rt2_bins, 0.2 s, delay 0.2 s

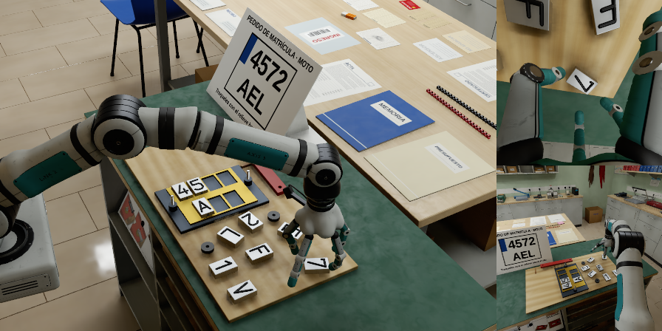R 722 -224 920, 2 0 -100, 83 -56 2, 79, tips 0 -48 147, 113 -37 129, 27 38 146, -28 38 147, -112 -36 129. Base. Camera 199 -1145 1990, 28 73 -62, 94 -35 1

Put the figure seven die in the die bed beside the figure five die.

0 128 128 127 129 128 128 128 128 128 128 128 128 128 128 128 128 128 128 128 128 128 128 128 128 128
